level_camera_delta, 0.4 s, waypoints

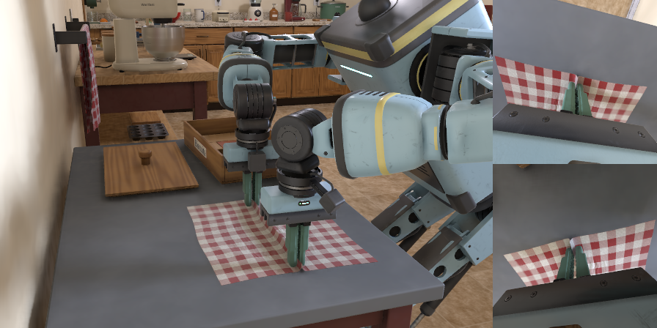R 13 403 934, 0 100 0, 97 0 25, 6. L 82 403 695, 0 100 0, -97 0 -25, 3. Base. Camera 416, 0 33 94, 100 0 0

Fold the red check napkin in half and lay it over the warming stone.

R500492500500500499495 L501493500500500499503 B500500500
